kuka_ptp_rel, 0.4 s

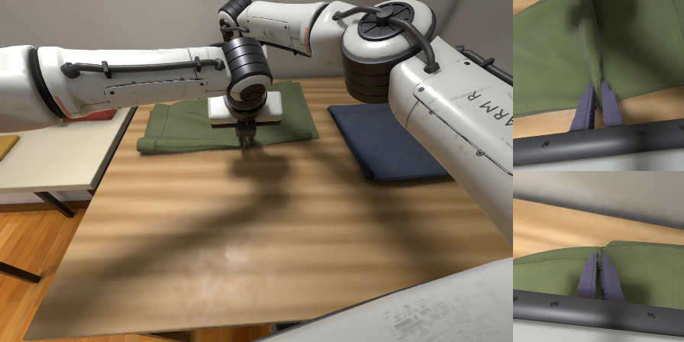R joints 98 2 -119 30 -82 60 -138, 764 -152 802, 49 -10 -87, -19 -98 1, 8. L joints 98 -3 -99 79 71 -73 76, 551 -110 801, 49 -10 -87, -19 -98 0, 12. Torso joints 197. Base. Head -16 50. Camera 143 -21 1161, 62 -18 -76, -27 -96 0

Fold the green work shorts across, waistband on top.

R: PTP_REL {A1 0.50, A2 0.66, A3 0.00, A4 1.23, A5 -0.08, A6 -0.21, A7 0.54}
R: GRIP(5.2)
L: PTP_REL {A1 0.30, A2 0.23, A3 0.14, A4 0.65, A5 -0.21, A6 -0.18, A7 0.46}
L: GRIP(6.0)
